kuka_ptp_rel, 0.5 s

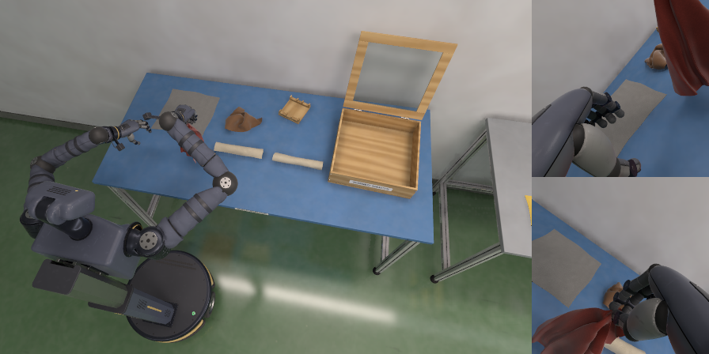R joints 97 41 -70 99 62 -86 55, 616 -163 1187, 14 5 -99, 99 0 14, 0, tips 15 45 122, 23 55 125, 3 53 124, -12 49 122, -27 51 109. L joints 70 39 -60 111 49 -68 38, 585 71 1063, 23 -13 -97, -84 47 -26, 60, tips 15 -9 124, 21 -85 125, 4 -84 125, -13 -85 122, -27 -87 109. Torso joints 702. Base. Camera -179 -724 2341, 45 12 -88, 20 -98 -4

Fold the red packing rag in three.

L: GRIP(60.2)
